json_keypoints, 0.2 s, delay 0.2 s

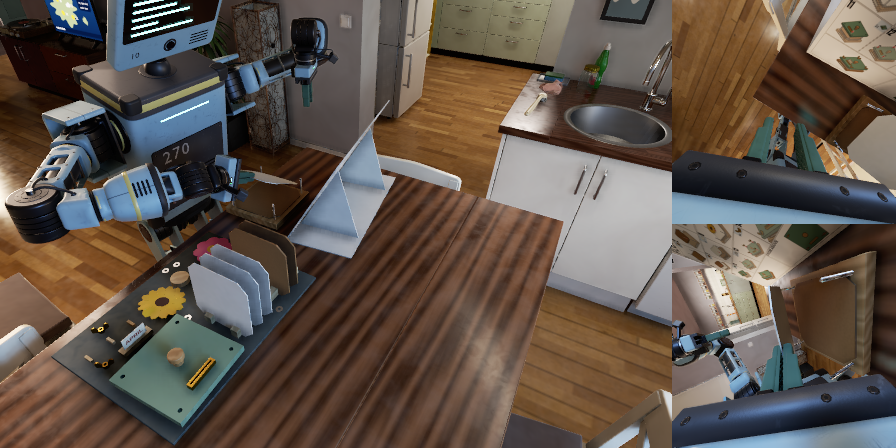R 370 -25 142, -12 88 -45, 7 -45 -89, 2. L 290 334 216, 1 -1 -100, 44 -90 1, 29. Base. Camera 1154 -691 780, -46 63 -63, 81 59 0
{"right": {"points": [385.3, -130.6, 196.8, 369.7, -19.8, 152.1, 371.2, -29.5, 132.9]}, "left": {"points": [288.8, 335.1, 336.4, 301.1, 312.3, 216.7, 279.5, 356.0, 216.1]}, "base": [0.0, 0.0, 0.000]}

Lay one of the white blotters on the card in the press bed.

{"right": {"points": [384.1, -122.8, 156.9, 368.2, -11.4, 113.5, 370.0, -22.3, 91.6]}, "left": {"points": [288.8, 335.0, 336.5, 301.1, 312.2, 216.9, 279.5, 355.9, 216.2]}, "base": [0.0, 0.1, 0.000]}
